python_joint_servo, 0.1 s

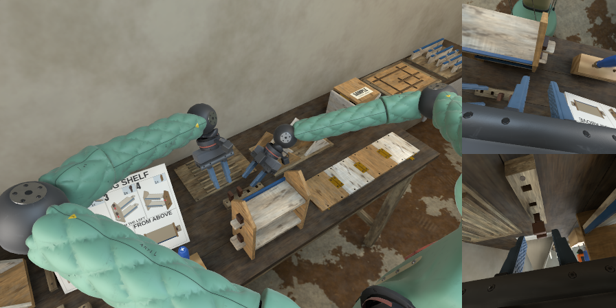R joints 71 45 -96 103 109 -36 -52, 733 -47 93, 1 74 -67, -100 0 -1, 42. L joints 102 37 -112 106 -61 83 -119, 660 108 261, -44 -1 -90, 2 100 -2, 32. Torso joints 787. Base. Camera 97 416 1045, 59 -36 -72, -54 -84 -3
right.servo_j([1.241, 0.791, -1.668, 1.794, 1.901, -0.633, -0.910])
right.gripper.move(0.042)
left.servo_j([1.786, 0.638, -1.963, 1.857, -1.062, 1.454, -2.085])
left.gripper.move(0.032)
torso.move(0.787)
base.move(0.000, 0.000, 0.000)

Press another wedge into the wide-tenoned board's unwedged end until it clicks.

right.servo_j([1.242, 0.790, -1.668, 1.794, 1.901, -0.633, -0.909])
